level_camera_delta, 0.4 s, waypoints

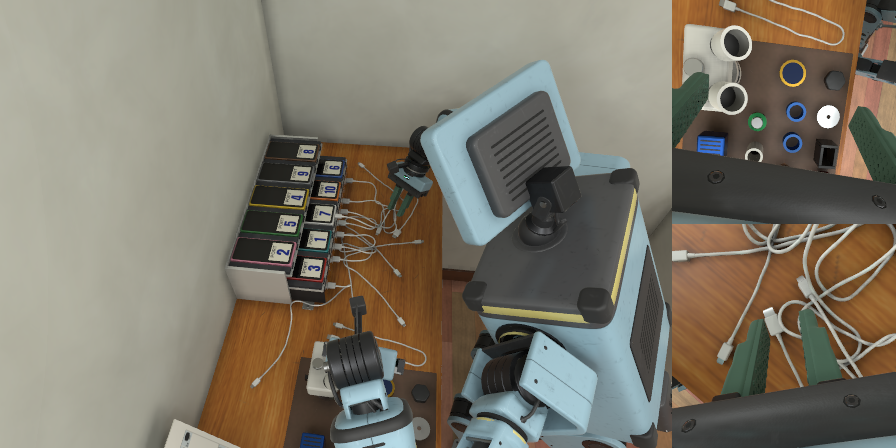R 123 1034 868, -36 87 -32, -68 -1 73, 25. L 17 847 354, 10 91 40, 97 0 -24, 110. Base. Camera 1125, -4 78 62, 100 5 0

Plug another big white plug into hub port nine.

R513536491498478501500 L500500500500500500500 B500500500
